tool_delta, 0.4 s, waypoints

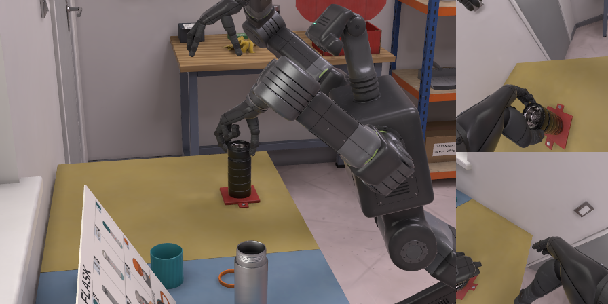R -34 448 1757, 0 100 0, -100 0 -1, 96, tips 15 -12 123, 21 106 124, 4 106 125, -13 107 122, -28 104 102. L 25 660 1635, 0 100 -1, 87 0 -49, 52, tips 15 -12 124, 24 -78 125, 6 -79 125, -10 -43 56, -22 -42 51. Base. Camera 794, 0 38 93, 100 0 0

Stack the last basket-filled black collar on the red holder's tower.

R500500500500500500500 L500500502500501508485t502476496i499512498m500511497r500500500l500500500 B500500500
